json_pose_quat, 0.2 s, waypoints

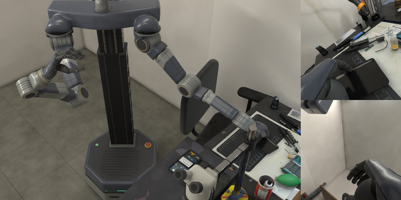R 459 -25 1346, 5 100 -6, -35 7 93, 31, tips 15 24 124, 22 70 125, 4 69 125, -13 70 122, -28 72 109. L 342 771 777, 5 13 -99, 63 -78 -8, 92, tips 15 6 124, 24 -98 125, 6 -104 125, -10 -42 64, -21 -39 58. Camera 1492 279 2074, -75 -3 -66, -2 100 -2
{"right": {"position": [0.459, -0.025, 1.346], "rotation": [0.139, -0.114, 0.718, 0.672], "gripper": 0.031, "thumb": [0.015, 0.024, 0.124], "index": [0.022, 0.070, 0.125], "middle": [0.004, 0.069, 0.125], "ring": [-0.013, 0.070, 0.122], "little": [-0.028, 0.072, 0.109]}, "left": {"position": [0.342, 0.771, 0.777], "rotation": [0.055, -0.942, -0.329, -0.044], "gripper": 0.092, "thumb": [0.015, 0.006, 0.124], "index": [0.024, -0.098, 0.125], "middle": [0.006, -0.104, 0.125], "ring": [-0.010, -0.042, 0.064], "little": [-0.021, -0.039, 0.058]}}

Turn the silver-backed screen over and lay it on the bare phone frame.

{"right": {"position": [0.459, -0.024, 1.346], "ring": [-0.013, 0.069, 0.122]}, "left": {"position": [0.341, 0.771, 0.776], "gripper": 0.086, "thumb": [0.015, 0.002, 0.125], "middle": [0.006, -0.101, 0.125], "ring": [-0.010, -0.041, 0.065], "little": [-0.021, -0.039, 0.060]}}
